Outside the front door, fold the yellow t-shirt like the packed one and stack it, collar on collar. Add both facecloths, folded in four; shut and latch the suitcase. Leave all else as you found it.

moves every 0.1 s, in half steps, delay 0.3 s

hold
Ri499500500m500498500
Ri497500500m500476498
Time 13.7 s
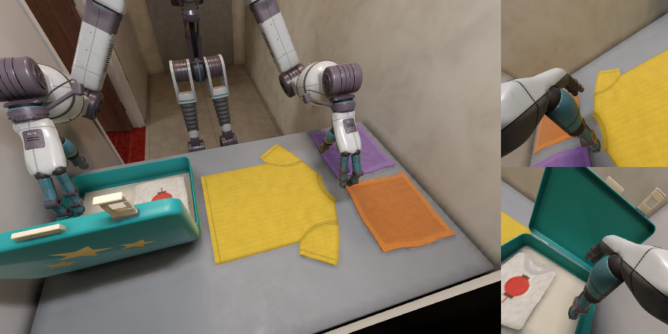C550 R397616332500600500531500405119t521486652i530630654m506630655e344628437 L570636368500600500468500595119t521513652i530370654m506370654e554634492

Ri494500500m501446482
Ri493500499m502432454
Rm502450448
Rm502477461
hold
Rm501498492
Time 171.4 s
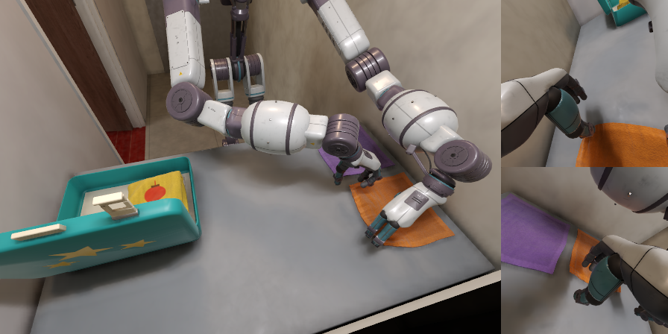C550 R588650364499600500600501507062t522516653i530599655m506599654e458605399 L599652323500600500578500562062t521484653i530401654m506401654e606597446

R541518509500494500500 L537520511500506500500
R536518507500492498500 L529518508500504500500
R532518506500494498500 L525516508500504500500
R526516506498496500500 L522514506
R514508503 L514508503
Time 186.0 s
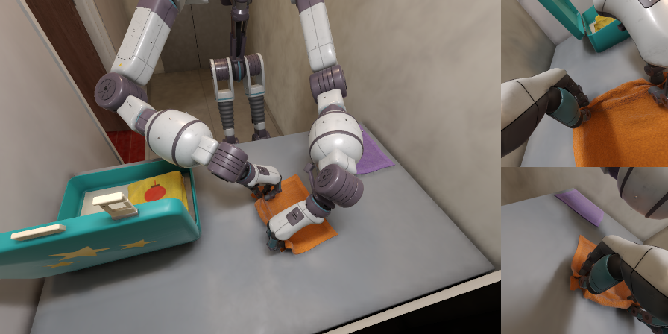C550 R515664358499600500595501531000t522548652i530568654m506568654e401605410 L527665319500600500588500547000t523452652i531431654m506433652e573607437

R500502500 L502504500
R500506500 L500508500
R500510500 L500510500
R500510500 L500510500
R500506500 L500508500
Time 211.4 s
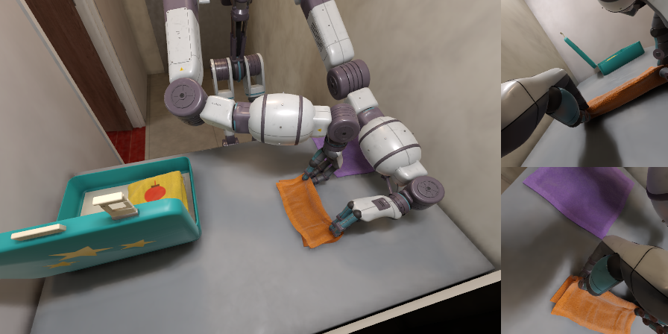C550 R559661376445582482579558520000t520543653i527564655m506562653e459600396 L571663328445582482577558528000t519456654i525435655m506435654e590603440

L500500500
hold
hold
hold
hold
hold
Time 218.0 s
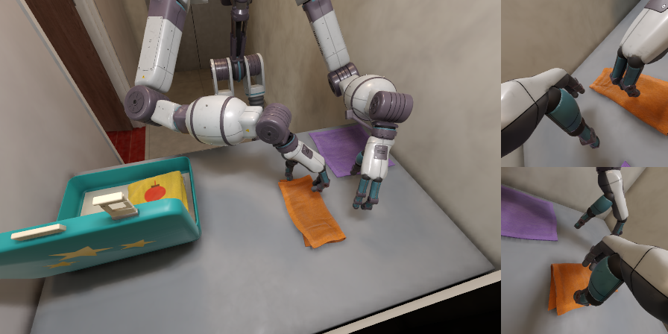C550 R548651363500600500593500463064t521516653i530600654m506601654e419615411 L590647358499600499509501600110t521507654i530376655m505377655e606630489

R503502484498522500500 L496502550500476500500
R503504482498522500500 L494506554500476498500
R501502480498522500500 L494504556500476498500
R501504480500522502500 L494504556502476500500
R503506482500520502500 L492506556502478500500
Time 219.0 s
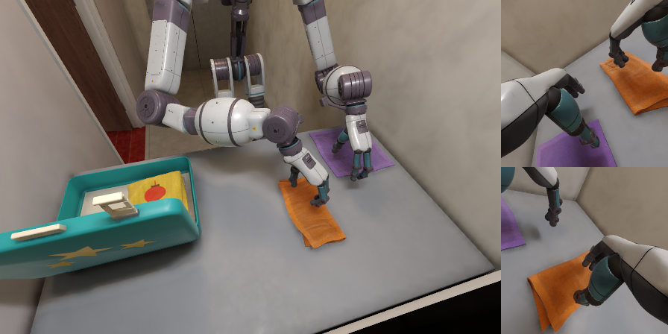C550 R549652354500600501571500430064t521516653i530600654m506601654e426621415 L588649386499600499464500593110t521507654i530376655m505377655e597642513

R503506492498518502500 L497508538502492500500
R505506492498516500500 L500508534
R505508492500516500500 L498510534
R504508494500514500500 L498510532500498500500
R504508494500514500500e512504503 L498512530
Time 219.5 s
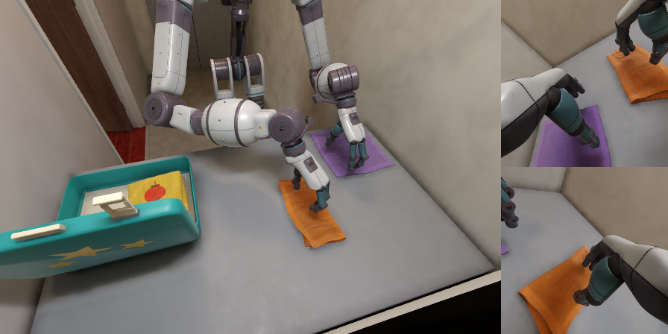C550 R550653351500600500559500419064t521516653i530600654m506601654e430623417 L587650396500600500454500589110t521507654i530376655m505377655e593644520

R504510496500514500500 L498512528
R504510494498514502500 L498514526502498500500
R504510496498514502500 L500514524
R504508496500512500500 L500512524500498500500
R506508498500512500500 L500512522
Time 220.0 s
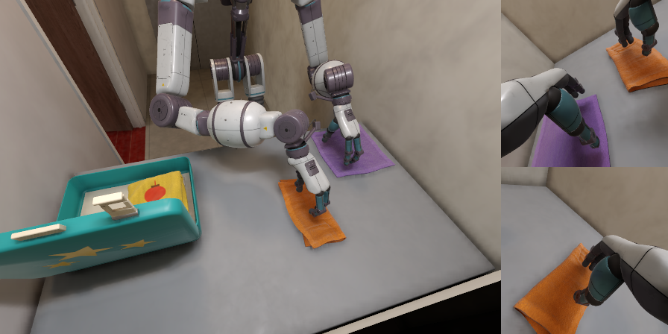C550 R551656350501600501548500412064t521516653i530600654m506601654e434625418 L586653404500600499453500588110t521507654i530376655m505377655e593644530

R504508498500512500500 L498512522500498500500
R504508498500512500500 L499512518
R504508496500510500500 L499512518
R506508498498508502500 L499512516
R504508498498508502500 L499512514500498500500
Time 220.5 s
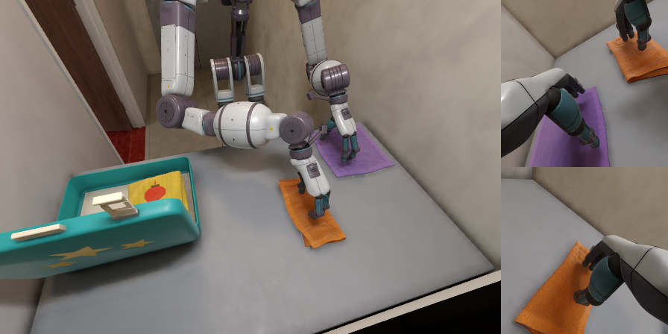C550 R552658349501600501537500407064t521516653i530600654m506601654e438627420 L586656410500600500451500587110t521507654i530376655m505377655e592645537

R504506500500510500500 L499512514
R502506500500508500500 L499508512
R502504500500504500500 L500504506
hold
L500502500
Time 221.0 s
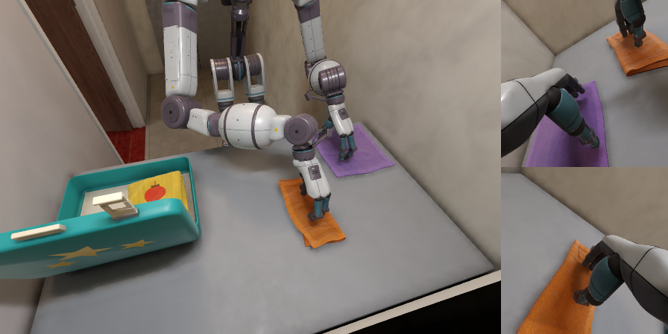C550 R553660348500600500528500404064t521516653i530600654m506601654e442628422 L586659414500600500450500587110t521507654i530376655m505377655e591644543

hold
R500502500
R500510500
R502522500
R502526502
R502522502
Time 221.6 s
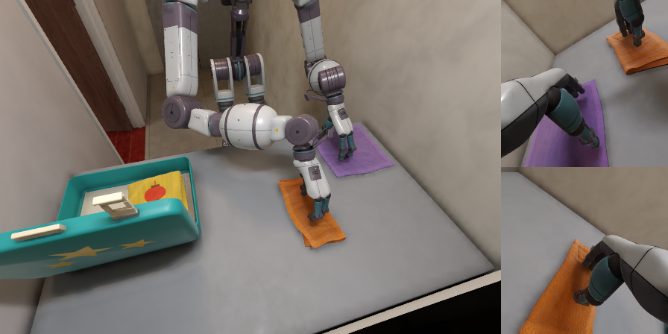C550 R553661348500600500528500404064t521516653i530600654m506601654e443628422 L586660414500600500450500587110t521507654i530376655m505377655e591644544

R500516500
R500514500
hold
Ri501500501m500500501
hold
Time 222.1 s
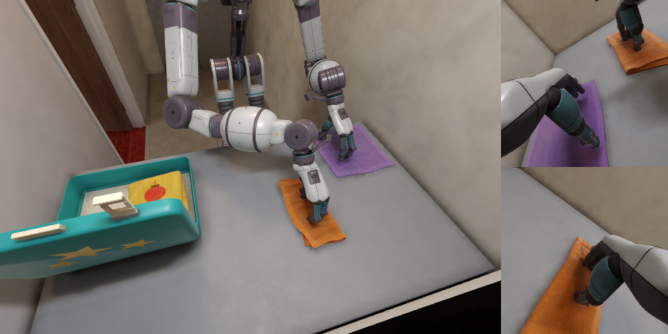C550 R554665348500600500528500404064t521515653i529600654m506600654e443630423 L586660415500600500450500587110t521507654i530376655m505377655e591644544

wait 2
R500510500t500504500i500497500m500497500
Rt500505500i500495500m500495500
hold
R498508500t500505500i500494499m500495500
Rt500505500i500494499m500495500
Ri500495500m500495500
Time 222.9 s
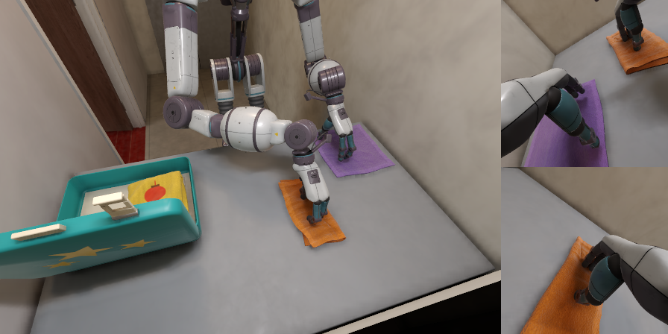C550 R554665348501600499528499404060t521517653i530598655m506597654e443630424 L586660415500600500450500587110t521507654i530376655m505377655e591644544

Rt500504500i500496500m500495500
Rt500504500i500496500m500496500
Rt500504500i500495500m500496500
Rt500505500m500496500
Ri500496500m500496500
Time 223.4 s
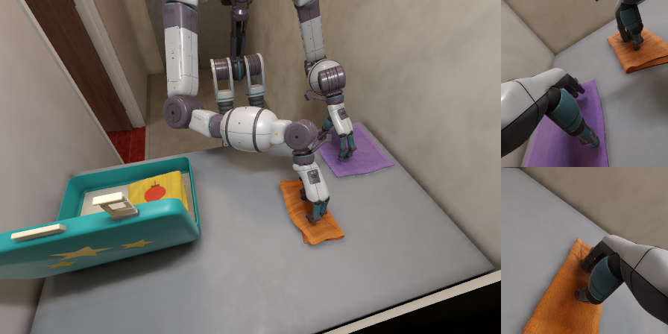C550 R554665348501600500528500404048t521522653i530591654m506590654e443630423 L586660415500600500450500587110t521507654i530376655m505377655e591644544

R500510500t500505500i500495500m500496500
Rt500505500m500496500
Ri500496500m500496500
Rt501505500i500495500m500496501
Rt501505500m500496501
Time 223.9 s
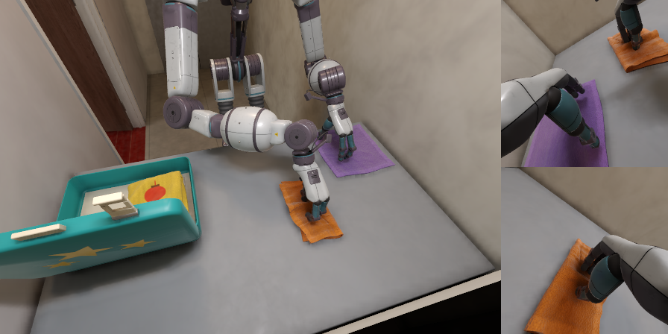C550 R554665348501600500528500404038t521526653i530585654m506585654e443630423 L586660415500600500450500587110t521507654i530376655m505377655e591644544

Rt501506500i500495500m500496500
Rt500506500i500495500m500495500
Rt500506500i500495500m500495500
Rt500506500i500495500m500496500
Rt500506500i500495500m500495500
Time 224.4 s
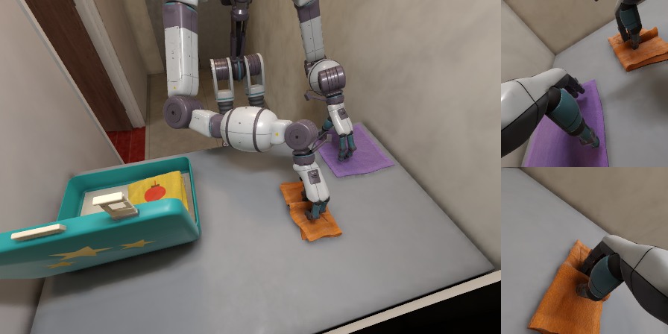C550 R554665348501600500528500404028t521531653i529580655m506580654e443630423 L586660415500600500450500587110t521507654i530376655m505377655e591644544

Rt500506500i500495500m500495500
R498508500t500506500i500495500
R498510500t500507499i500495500m500495500
Rt500508499i500494500m500495500
Rt500503499i500494499m500495500
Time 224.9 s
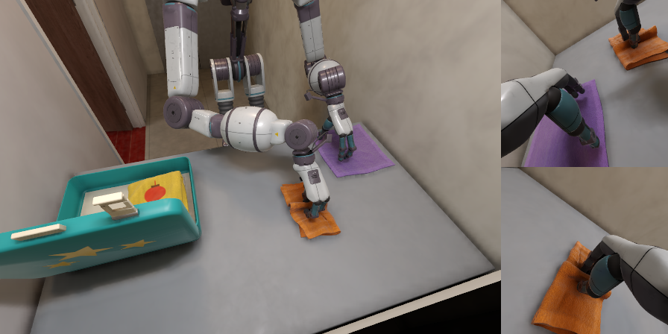C550 R554665348501600500528500404014t521538654i529572655m506572654e443630423 L586660415500600500450500587110t521507654i530376655m505377655e591644544

Ri500493499m500495500
Ri500498499m500494499
Rt501504499i500498499m500499499
Rt501508498i500496498m500499499
Rt501512498i500494498m500498499
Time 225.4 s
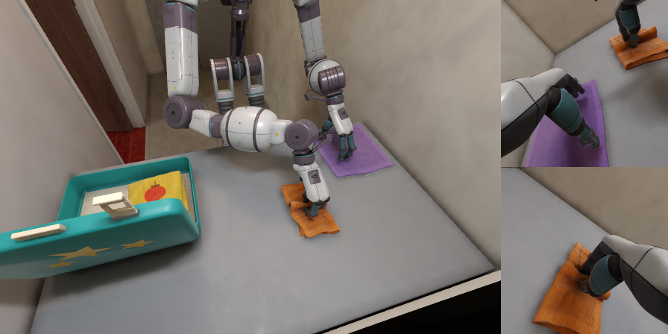C550 R554665348501600500528500404008t521538654i529568655m506567655e443630423 L586660414500600500450500587110t521507654i530376655m505377655e591644544

Rt501512497i500493498
hold
Ri500493498
Rt501511497
hold
hold
Rt501512497
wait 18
R498504500t502518495i500489496m501495498
Rt503526491i499484493m501492496
R498502500t503528491i499483493m501491496
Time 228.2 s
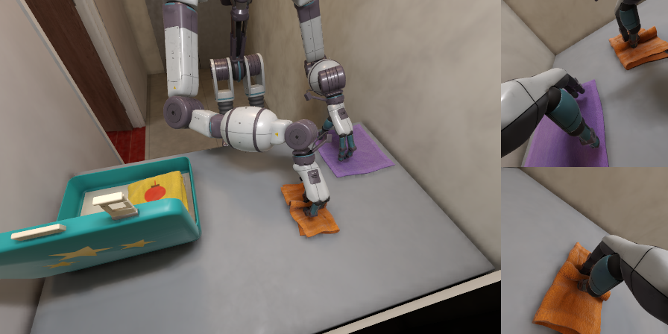C550 R554665348501600500528500404007t521540654i530567655m505567655e443630423 L586660415500600500450500587110t521507654i530376655m505377655e591644544

R498496500
R498490500
R500482500t503527490i499482493
R500476500m500491496
R500474500
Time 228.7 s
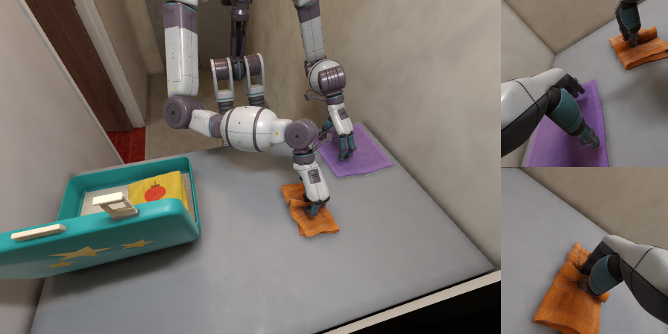C550 R554664348500600500528500404004t522542654i530566655m506566654e443630423 L586660414500600500450500587110t521507654i530376655m505377655e591644544

R500472500t503528490
R500470500m501491496
R500468500i500482492
R500470500
R500482500
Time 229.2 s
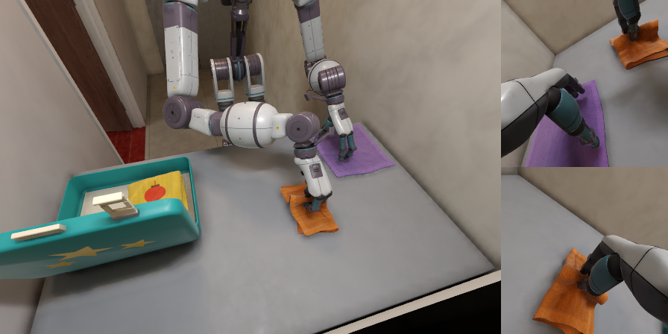C550 R554657348500600500528500404004t521541654i529566655m505566654e444628421 L586660414500600500450500587110t521507654i530376655m505377655e591644544

R500494500
hold
hold
hold
R498484500
R498464500502500502500e503486484
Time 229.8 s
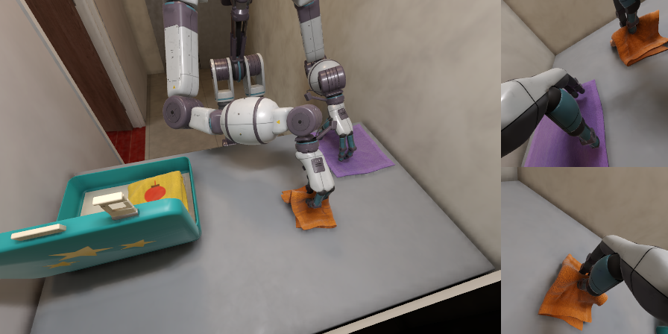C550 R554652348500600500528500404004t522541654i531566655m506565655e444627420 L586660414500600500450500587110t521507654i530376655m505377655e591644544

R496454500504500502500e504482478
R494454502
R492454501504500502500
R490452499506500502500
R488456499
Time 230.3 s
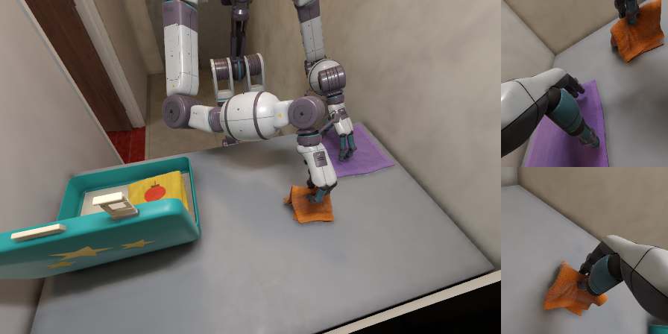C550 R553644349499600502528502404004t522541654i531566655m506565655e445624417 L586660414500600500450500587110t521507654i530376655m505377655e591644544

R484460501504500500500
R478464502506502502500
R470466502506502502500
R460464503506500502500
R450464504e467488490
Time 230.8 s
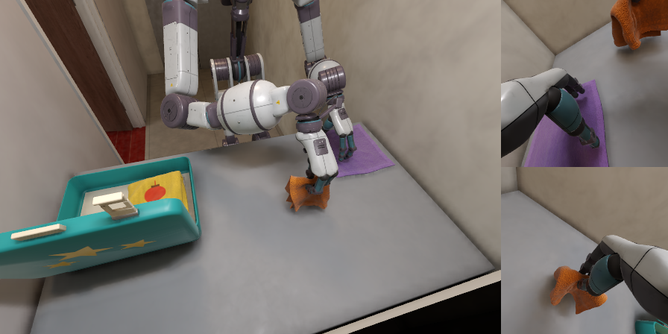C550 R549632349498600506527506404004t522541654i531565655m506565655e445621413 L586660414500600500450500587110t521507654i530376655m505377655e591644544

R440464502506500500500e459486491
R434466503506502500500e456488493
R425466505506502502500
R419470506508500503500
R415470504508500503500
